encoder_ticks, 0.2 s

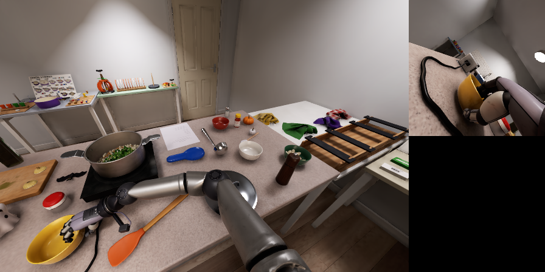R joints 81 9 84 79 -43 -24 -65, 452 259 949, 3 52 -85, -9 85 51, 27, tips 13 19 105, 18 59 105, 3 59 105, -11 60 102. Torso joints 776. Base. Head -24 35. Camera 131 -37 1466, 74 -34 -58, -41 -91 0
2967,2155,3003,2950,1562,1777,1307,27,13,19,105,18,59,105,3,59,105,-11,60,102,776,0,0,2048,1771,2451

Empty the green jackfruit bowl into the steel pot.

2976,2161,3002,2959,1563,1777,1315,28,13,19,105,18,60,105,3,59,105,-10,59,102,776,0,0,2048,1772,2451
